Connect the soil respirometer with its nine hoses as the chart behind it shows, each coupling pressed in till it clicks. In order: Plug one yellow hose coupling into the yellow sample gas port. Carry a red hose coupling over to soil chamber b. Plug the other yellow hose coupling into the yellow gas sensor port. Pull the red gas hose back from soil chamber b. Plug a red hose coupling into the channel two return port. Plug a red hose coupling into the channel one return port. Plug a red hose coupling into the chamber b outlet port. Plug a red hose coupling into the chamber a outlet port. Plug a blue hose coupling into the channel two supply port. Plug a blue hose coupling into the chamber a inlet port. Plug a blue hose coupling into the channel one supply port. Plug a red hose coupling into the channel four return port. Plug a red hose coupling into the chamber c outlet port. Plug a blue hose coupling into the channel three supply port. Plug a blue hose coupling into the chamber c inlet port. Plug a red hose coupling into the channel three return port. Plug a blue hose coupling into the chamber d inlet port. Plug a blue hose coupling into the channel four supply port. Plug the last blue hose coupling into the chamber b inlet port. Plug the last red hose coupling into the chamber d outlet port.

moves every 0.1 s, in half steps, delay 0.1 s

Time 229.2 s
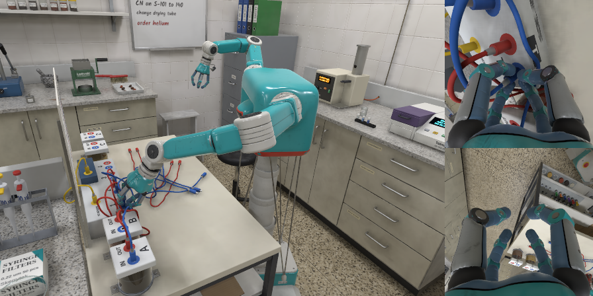C526 R469602660471596498509501400034t500476624i524500623m500524623r476500623e546550698 L429642434446584495552538576022t500516622i518500622m500481622r486500621e524571417

Li508500501m500492501r483500502
Lt500505501i502500500m500497500r487500501
Lt500505501i499500500m500500501r490500501
L502500500t500505501m500501500r492500502
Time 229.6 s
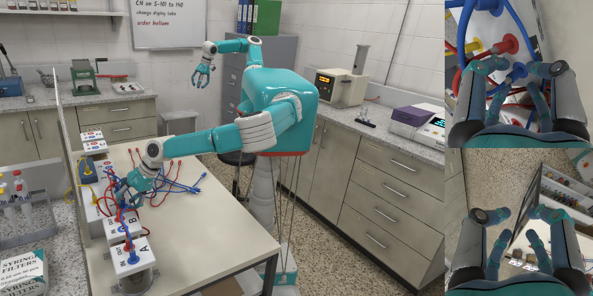C526 R469602660471596498509501400034t500476624i524500623m500524623r476500623e546550698 L429641434446584495552538576033t500522622i525500623m500475623r474500622e524571417

L502498500t500502501r494500502
L508490499t500493498i491500497m500508497r506500499
L516480500t500486495i483500493m500516493r516500495
L531460504t500484493i479500490m500521490r522500491
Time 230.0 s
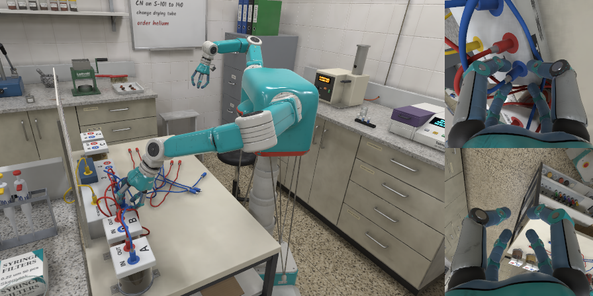C526 R469602660471596498509501400034t500476624i524500623m500524623r476500623e546550698 L431639434446584495552538576022t500518621i517500621m500482621r477500621e526570417

L547442506t500506502i506500502m500494502r499500502
L563426508
L574418509i515500506
L569424508
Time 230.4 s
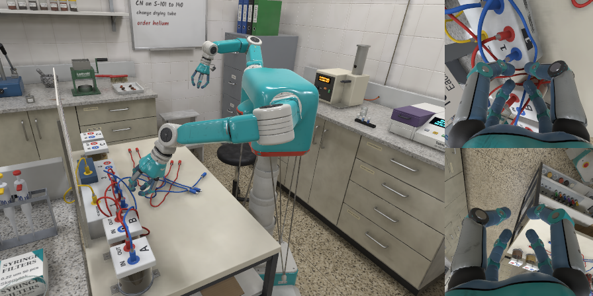C526 R469602660471596498509501400034t500476624i524500623m500524623r476500623e546550698 L443625435446584495552538577030t500523623i521500622m500479622r479500623e539562413

L559438507
L539458505
L523474503
L510486503500500500500
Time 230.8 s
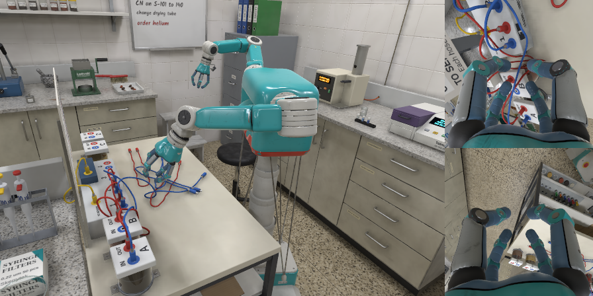C526 R469602660471596498509501400034t500476624i524500623m500524623r476500623e546550698 L452615436446584495552538577034t500524623i523500623m500476623r477500623e548558412

hold
hold
hold
B501500504
L502498500 B504500515
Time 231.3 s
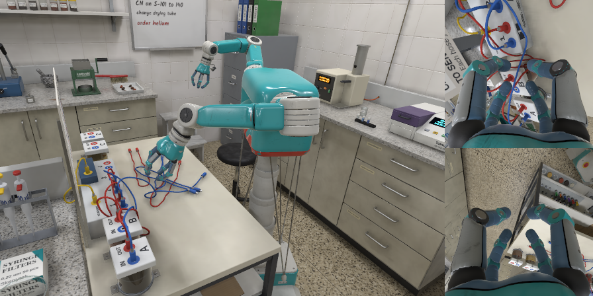C526 R469602660471596498509501400034t500476624i524500623m500524623r476500623e546550698 L453615436446584495552538577034t500524623i523500623m500476623r477500623e549558412

B507500532
R498498498 L502498498 B511501548
R498498496 L501500496 B514502561
L500500496 B516502568
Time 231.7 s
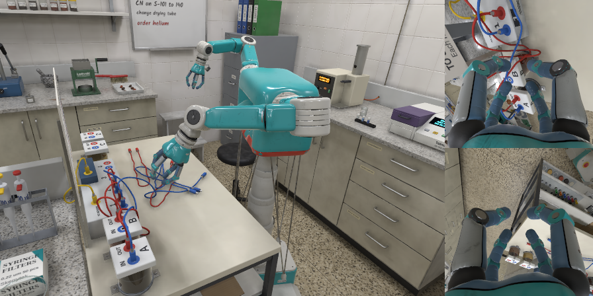C526 R456602651471596495519500402034t500476624i524500623m500524623r476500623e525550695 L462615426446584490544538581034t500524623i523500623m500476623r477500623e562558412

L502498500 B517503571
R500498500 B517505568
B515507558
B513508545
